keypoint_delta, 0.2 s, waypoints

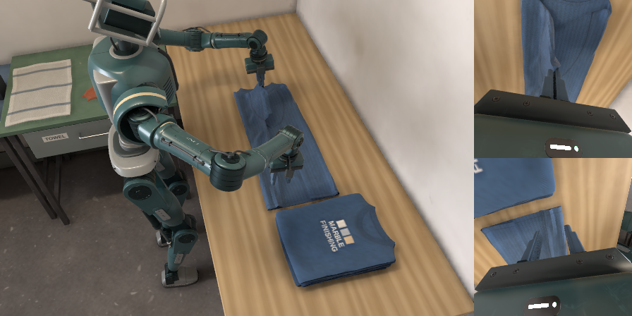R 118 1161 884, -11 99 -3, -97 -11 -22, 44. L 67 1140 1378, 8 100 2, 99 -8 15, 2. Base. Camera 2114, -2 76 65, 100 3 0

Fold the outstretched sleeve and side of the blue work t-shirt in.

R499500500501500499501500499 L479480490498500500506500500 B500500500
